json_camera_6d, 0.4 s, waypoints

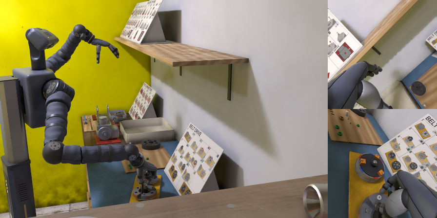R -84 348 1635, 2 96 26, 63 -22 74, 11, tips 15 28 124, 15 65 125, 7 43 70, -10 41 62, -21 40 57. L -329 -294 2046, 25 91 34, -96 28 -5, 96, tips 15 12 123, 21 -106 124, 4 -106 125, -13 -107 122, -28 -104 102. Camera 1609, -1 -97 -26
{"right": {"position": [-0.084, 0.348, 1.635], "rotation": [-0.775, -0.149, 0.614, 0.631, -0.220, 0.743], "gripper": 0.011, "thumb": [0.015, 0.028, 0.124], "index": [0.015, 0.065, 0.125], "middle": [0.007, 0.043, 0.070], "ring": [-0.010, 0.041, 0.062], "little": [-0.021, 0.040, 0.057]}, "left": {"position": [-0.329, -0.294, 2.046], "rotation": [0.146, 0.315, -0.938, -0.958, 0.280, -0.055], "gripper": 0.096, "thumb": [0.015, 0.012, 0.123], "index": [0.021, -0.106, 0.124], "middle": [0.004, -0.106, 0.125], "ring": [-0.013, -0.107, 0.122], "little": [-0.028, -0.104, 0.102]}}

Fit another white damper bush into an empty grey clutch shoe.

{"right": {"position": [-0.083, 0.309, 1.638], "rotation": [-0.780, -0.157, 0.605, 0.625, -0.235, 0.744], "gripper": 0.013, "thumb": [0.015, 0.027, 0.124], "index": [0.014, 0.066, 0.126], "middle": [0.006, 0.043, 0.073], "ring": [-0.010, 0.041, 0.065], "little": [-0.021, 0.040, 0.059]}, "left": {"position": [-0.329, -0.294, 2.046], "rotation": [0.146, 0.315, -0.938, -0.958, 0.280, -0.055], "gripper": 0.096, "thumb": [0.015, 0.012, 0.123], "index": [0.021, -0.106, 0.124], "middle": [0.004, -0.106, 0.125], "ring": [-0.013, -0.107, 0.122], "little": [-0.028, -0.104, 0.102]}}
